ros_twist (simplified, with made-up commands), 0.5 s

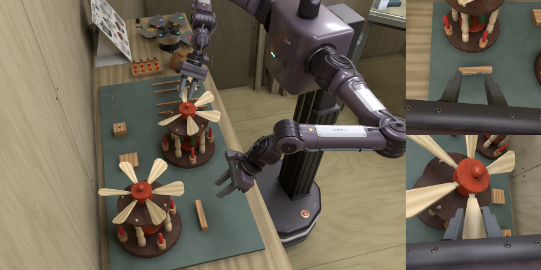R 504 -36 236, 47 46 -75, 86 -6 51, 30. L 529 380 196, 59 -16 -79, -26 -96 0, 37. Base. Camera 810 979 1127, -24 -65 -72, -94 35 0

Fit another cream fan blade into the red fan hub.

right_twist: {linear: {x: -0.041, y: 0.016, z: -0.004}, angular: {x: 0.02, y: 0.02, z: -0.69}}
right_gripper: {position: 0.000}
left_twist: {linear: {x: 0.000, y: 0.000, z: 0.000}, angular: {x: 0.00, y: 0.00, z: 0.00}}
left_gripper: {position: 0.037}
cmd_vel: {linear: {x: 0.000, y: 0.000}, angular: {z: 0.000}}
